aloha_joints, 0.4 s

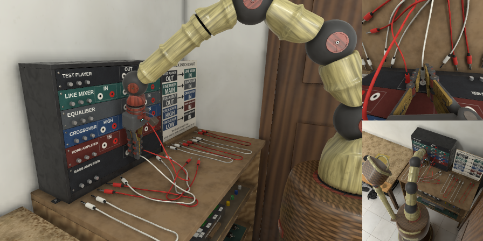R joints 3 27 25 76 -19 45 29, 723 -103 96, 12 -24 -96, 35 92 -18, 12. Torso joints 139. Base. Camera 396 724 461, 18 -95 -27, -98 -18 0
[0.057, 0.479, 0.430, 1.333, -0.330, 0.783, 0.507, 0.09, 0.139, 0.000, 0.000, 0.000]

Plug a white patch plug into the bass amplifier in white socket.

[0.069, 0.552, 0.394, 1.248, -0.314, 0.827, 0.473, 0.00, 0.139, 0.000, 0.000, 0.000]
